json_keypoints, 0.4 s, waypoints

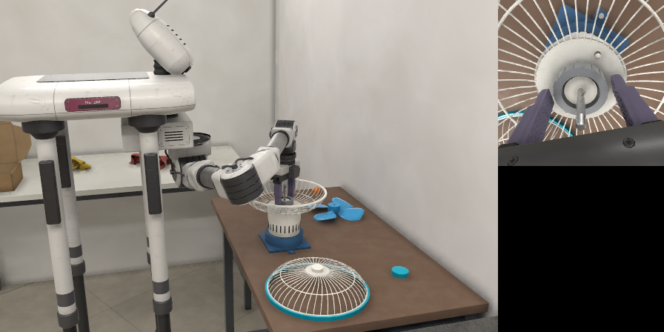R 534 -58 157, 0 0 -100, 78 63 0, 67. Base. Camera 56 -1466 710, 24 93 -29, 97 -25 -1
{"arm": {"points": [533.4, -58.6, 276.7, 499.8, -85.3, 156.5, 567.2, -30.9, 156.8]}, "base": [0.0, 0.0, 0.000]}

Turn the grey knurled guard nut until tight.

{"arm": {"points": [533.7, -59.2, 275.8, 538.4, -101.3, 155.4, 528.8, -15.2, 156.1]}, "base": [0.2, -0.1, -0.001]}
